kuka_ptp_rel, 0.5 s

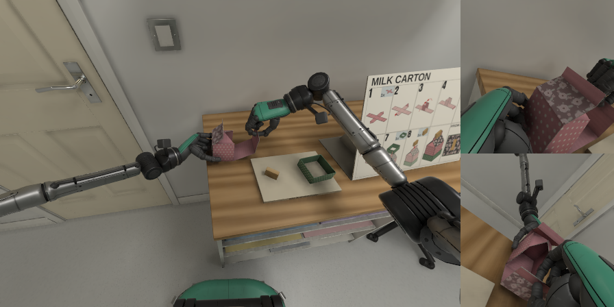R joints 55 30 -34 79 95 -83 -66, 547 -95 81, 4 29 -96, -5 96 29, 0, tips 18 38 106, 19 51 107, 7 43 72, -10 41 65, -21 39 58. L joints 65 51 -89 97 61 8 72, 538 26 30, 2 -92 -40, -99 5 -16, 45, tips 15 -7 124, 15 -91 126, 7 -43 70, -10 -41 62, -21 -40 56. Torso joints 240. Base. Head -2 41. Camera 140 -3 450, 67 -2 -74, -3 -100 0

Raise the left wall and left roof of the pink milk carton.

R: PTP_REL {A1 -6.99, A2 -4.94, A3 6.53, A4 -3.91, A5 10.24, A6 4.05, A7 -8.90}
R: SET_thumb({thumb_x 0.5, thumb_y 3.0, thumb_z -1.2})
R: SET_index({index_x 0.5, index_y -1.6, index_z -0.6})
R: SET_middle({middle_x 0.2, middle_y 0.1, middle_z -4.6})
R: SET_ring({ring_x 0.1, ring_y -0.1, ring_z -4.5})
R: SET_little({little_x -0.4, little_y -0.3, little_z -3.0})
L: PTP_REL {A1 0.03, A2 -0.03, A3 -0.08, A4 -0.07, A5 -0.02, A6 0.06, A7 0.04}
L: GRIP(43.6)
